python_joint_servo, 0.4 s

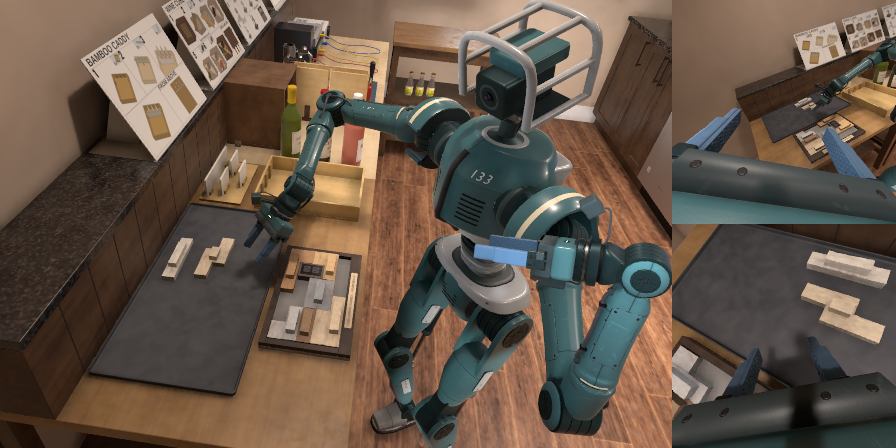R joints 78 60 -102 111 -140 49 64, 526 -249 99, 61 9 -79, 15 -99 0, 62. L joints 33 48 49 133 -65 100 -18, 288 292 496, 63 -74 -24, -75 -50 -43, 110. Torso joints 480. Base. Camera 778 726 982, -35 -71 -61, -92 39 8
right.servo_j([1.358, 1.040, -1.781, 1.934, -2.442, 0.852, 1.119])
right.gripper.move(0.062)
left.servo_j([0.576, 0.829, 0.853, 2.322, -1.135, 1.753, -0.321])
left.gripper.move(0.110)
torso.move(0.480)
base.move(0.000, 0.000, 0.000)

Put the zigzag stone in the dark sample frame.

right.servo_j([1.335, 0.915, -1.705, 1.629, -2.350, 1.007, 1.284])
